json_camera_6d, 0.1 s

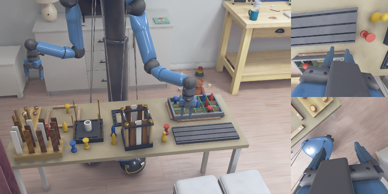R -727 -135 1965, -10 84 54, -96 -23 18, 94. L 235 103 1743, -1 80 59, -99 -9 10, 35. Base. Camera 1226, 1 -81 -59
{"right": {"position": [-0.727, -0.135, 1.965], "rotation": [-0.272, 0.498, -0.823, -0.957, -0.231, 0.176], "gripper": 0.094}, "left": {"position": [0.235, 0.103, 1.743], "rotation": [-0.129, 0.587, -0.799, -0.992, -0.086, 0.097], "gripper": 0.035}, "base": [0.000, 0.000, 0.000]}

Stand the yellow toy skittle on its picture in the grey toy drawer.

{"right": {"position": [-0.727, -0.135, 1.965], "rotation": [-0.272, 0.498, -0.823, -0.957, -0.230, 0.177], "gripper": 0.094}, "left": {"position": [0.198, 0.124, 1.721], "rotation": [-0.067, 0.592, -0.803, -0.998, -0.050, 0.047], "gripper": 0.035}, "base": [0.000, 0.000, 0.000]}
